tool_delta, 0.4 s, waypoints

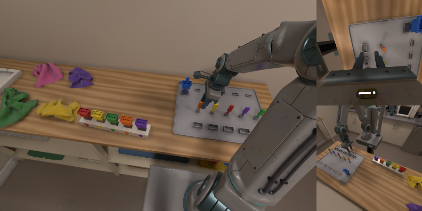R 213 547 436, -15 99 3, 18 0 98, 32. Base. Camera 1572, 0 79 61, 100 0 0

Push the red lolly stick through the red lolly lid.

R355562474499500498500 B500500500
